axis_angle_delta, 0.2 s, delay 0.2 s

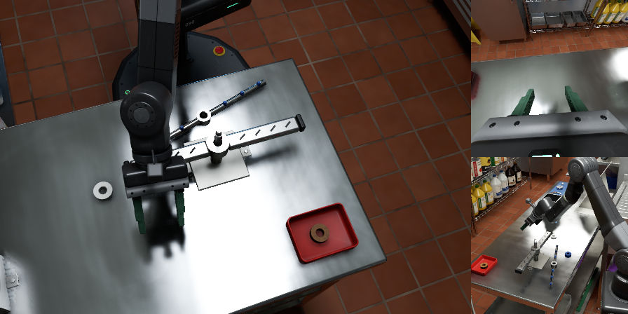R 631 -391 113, 61 -26 -75, -29 -95 8, 62. Camera 894 -469 985, -32 28 -90, 52 85 8

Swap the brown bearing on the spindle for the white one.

position: -7.4 -6.3 -0.7; rotation: -0.06 -0.14 0.99 9.4
